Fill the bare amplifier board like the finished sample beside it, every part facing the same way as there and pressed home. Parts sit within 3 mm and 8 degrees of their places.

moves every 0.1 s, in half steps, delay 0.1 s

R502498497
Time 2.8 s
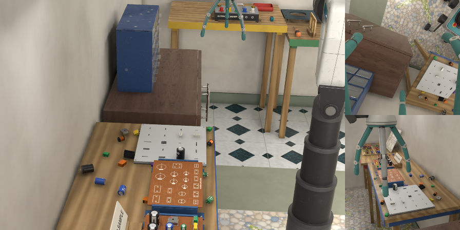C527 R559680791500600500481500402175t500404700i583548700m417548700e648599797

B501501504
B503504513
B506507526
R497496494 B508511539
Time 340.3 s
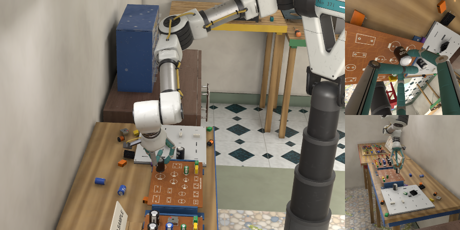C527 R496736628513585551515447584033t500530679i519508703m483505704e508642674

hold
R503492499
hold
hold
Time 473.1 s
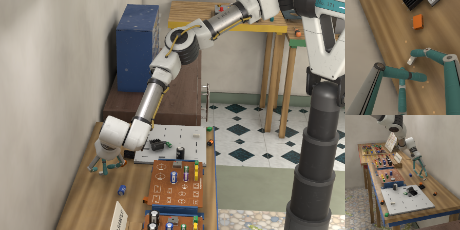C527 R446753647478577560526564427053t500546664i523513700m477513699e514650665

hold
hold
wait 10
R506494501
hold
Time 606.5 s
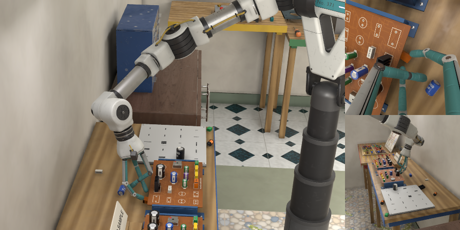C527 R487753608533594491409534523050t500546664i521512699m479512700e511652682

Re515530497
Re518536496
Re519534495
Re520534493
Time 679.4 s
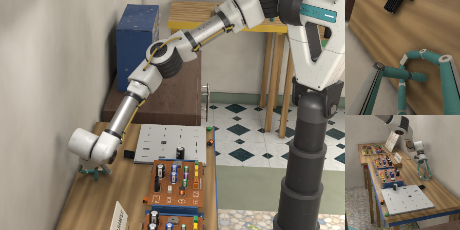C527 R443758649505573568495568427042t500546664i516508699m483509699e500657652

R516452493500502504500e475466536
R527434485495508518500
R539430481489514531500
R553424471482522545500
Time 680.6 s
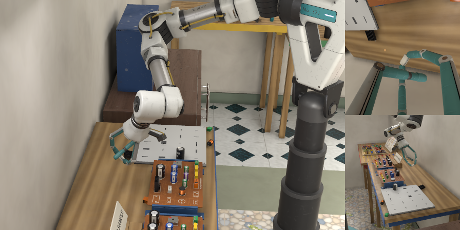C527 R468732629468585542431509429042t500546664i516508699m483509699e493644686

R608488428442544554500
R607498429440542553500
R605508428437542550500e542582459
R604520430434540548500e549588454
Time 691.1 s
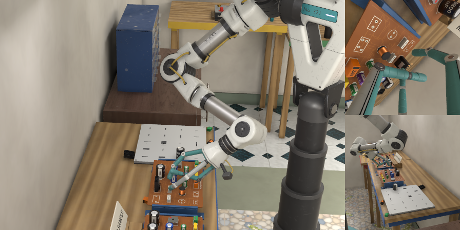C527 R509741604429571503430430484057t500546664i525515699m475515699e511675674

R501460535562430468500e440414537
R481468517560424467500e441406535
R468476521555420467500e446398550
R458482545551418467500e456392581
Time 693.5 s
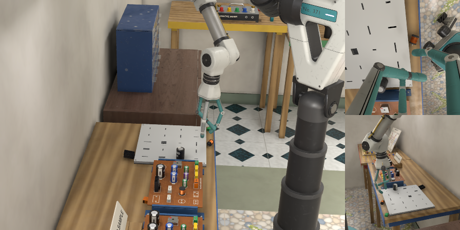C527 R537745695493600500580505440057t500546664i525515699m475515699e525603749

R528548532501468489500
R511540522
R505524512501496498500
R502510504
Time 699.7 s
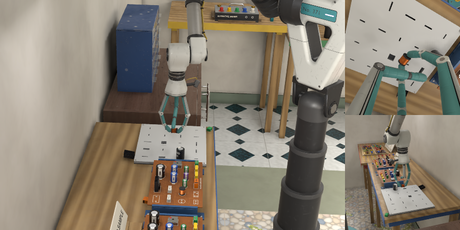C527 R507741692498600501480500402042t500546664i516509702m484507702e528600751

R471504454498610503500
R475510456498610503500
R465518460498610503500
R456524464496608502500
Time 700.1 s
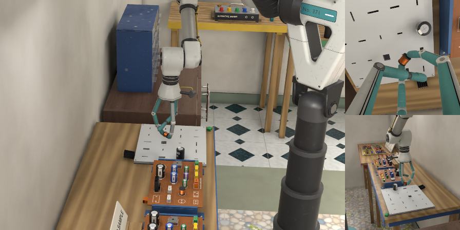C527 R502742684497600501425499434042t500546664i516509702m484507702e523606748

R454528472496598502500
R460530477497584501500
R472536484499558502500
R481540489499534502500
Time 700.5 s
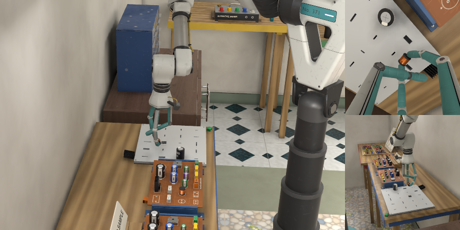C527 R494748680497600501401497483042t500546664i516509702m484507702e518612744

R490530494
hold
hold
hold
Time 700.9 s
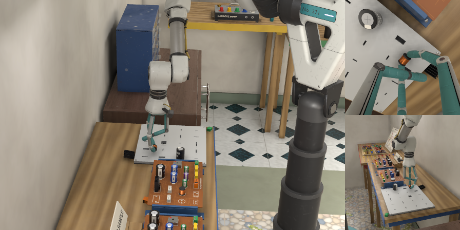C527 R492752679497600501400497493042t500546664i516509702m484507702e515616741

hold
hold
R504498500
R505498503
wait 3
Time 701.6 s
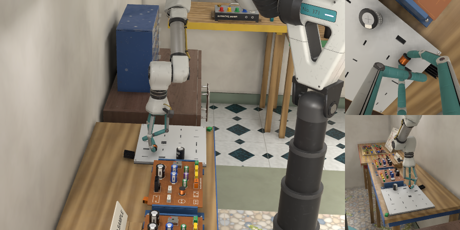C527 R492753679497600501400497493042t500546664i516509702m484507702e515616741

R503496499
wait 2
R503504495512500500500
R502510492521500500500
R500514491519500499500
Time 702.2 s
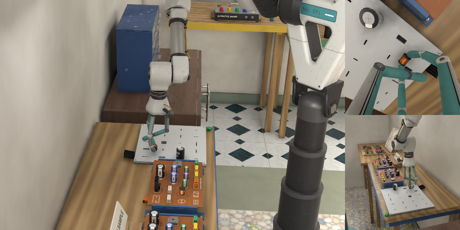C527 R492753679497600504400497493042t500546664i516508702m484507702e515616740

R500514496
hold
hold
hold
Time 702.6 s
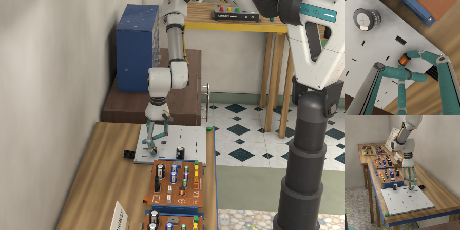C527 R492755679497599510400498493042t500546664i516508702m484507702e511621736

hold
Rt500492508i506503500m494503500
R503498499i505503500m495503500
Rt500492508i505503499
Rt500492507i504503499m496503499
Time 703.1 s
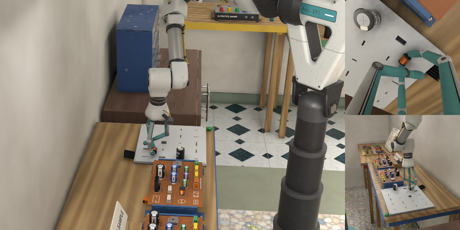C527 R492755679497599510400498493043t500539670i520511702m480509702e511621736

Rt500491507i502502499m497503499
Rt500491507i501501499m498503499
Rt500493506i500500499m500502499
Rt500495505m500501499
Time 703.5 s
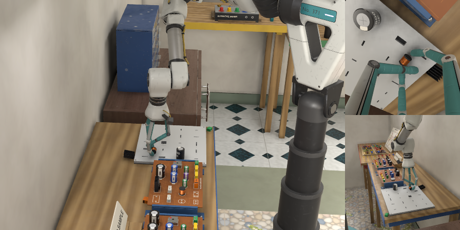C527 R492755679497599510400498493042t500529679i523513701m477512701e511621736

Rt500497503
hold
hold
R502488501498488499500
R503480502494474499500i500500499
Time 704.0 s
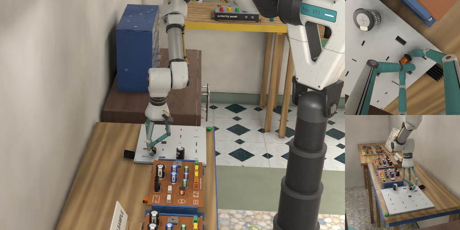C527 R492755679497599510400498493038t500524684i523513700m477513700e511621736

R502474505490454497500
R502474508486438497500
R499474511481424496500
R498476512479416500500
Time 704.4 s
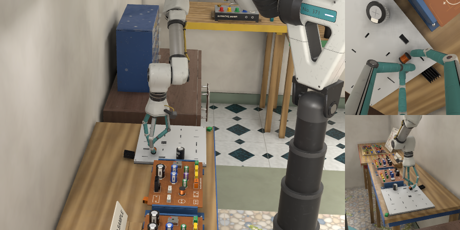C527 R491752679497600505404499471038t500524684i523513699m477513700e514617740

R497480514478410502500
R497486514478406506500
R497490514479406509500
R498494512477408512500e526480524
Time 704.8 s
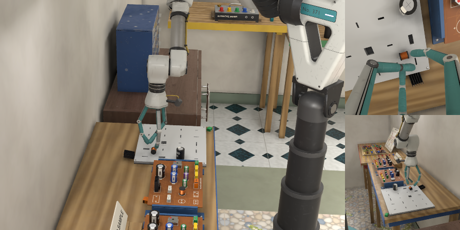C527 R491749680498600491431492428038t500524684i523513699m477513700e519610745

R499498513479416513500e522486517
R500500509480428514500e516494512
R501502507486442513500
R500504504490456510500
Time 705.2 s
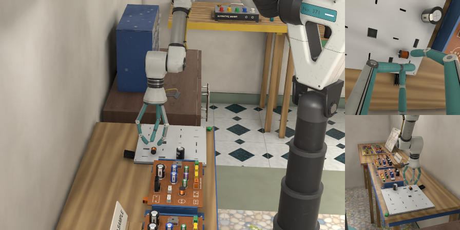C527 R490749682499597478475478406038t500524684i523513699m477513700e523607748

R501502503493472508500
hold
hold
hold
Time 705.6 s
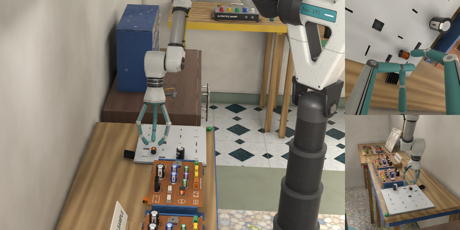C527 R490749682499596473496473404038t500524684i523513699m477513700e523606748

hold
hold
R504498498
R505500496
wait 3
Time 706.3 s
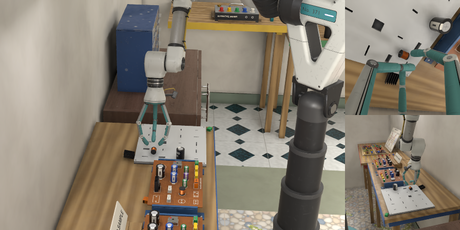C527 R490750682499596473496473404038t500524684i523513699m477513700e523607748

Rt500509493i496498500m504498500
hold
Rt500509493
Rt500508493i499500500
Rt500508493
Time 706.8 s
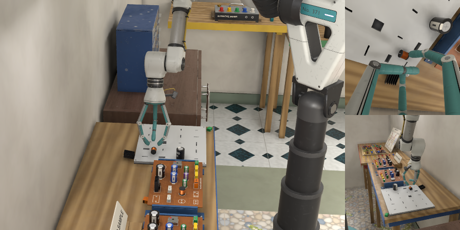C527 R490750682499596473496473404039t500533677i519511699m481511700e523607748

Rt500508493
Rt500507493
Rt500505494
hold
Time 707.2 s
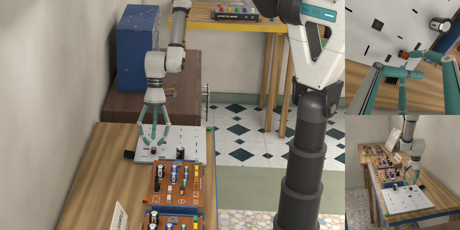C527 R490750682499596473496473404046t500543668i519511699m481511700e523607748

hold
R505492496512500500500
R505486491523500499500
R504482484538500498500
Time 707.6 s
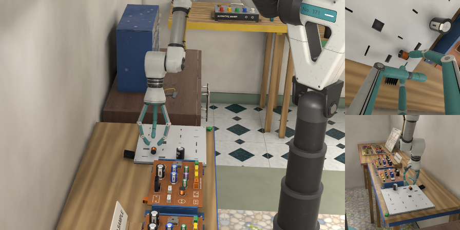C527 R490749682499597474496474404047t500546664i519511699m481511700e523607748

R502484480549500498500
R502490476561500498500
R500496475570498498500
R500502472574498498500
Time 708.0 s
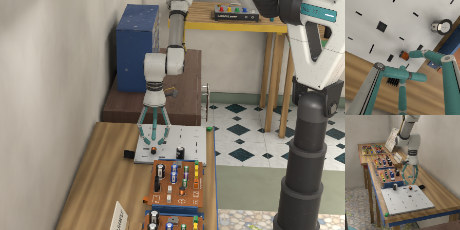C527 R490748681501600500496500400047t500546664i519511699m481511700e517613743

R500508472577498498500
R500514472579500499500e419612346
R501520473576500499500e432606335
R501524478571498501500e451592343
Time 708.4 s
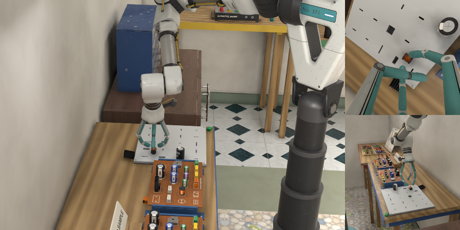C527 R490749679502591542497542409047t500546664i519511699m481511700e503630723

R503528483560498500500
R503526490539498499500
R505524496
R503516502
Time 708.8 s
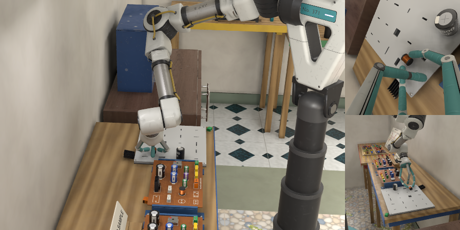C527 R490752678503570571498571430047t500546664i519511699m481511700e496645699

R503510502
R502504501
hold
hold
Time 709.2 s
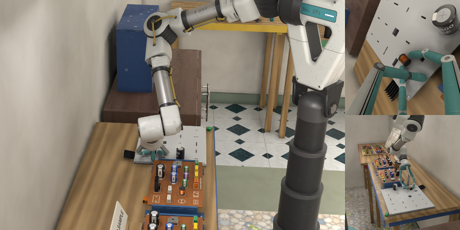C527 R490755678502568573498573432047t500546664i519511699m481511700e496647696

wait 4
R502496501
hold
hold
hold
Ri488493501m513492500
hold
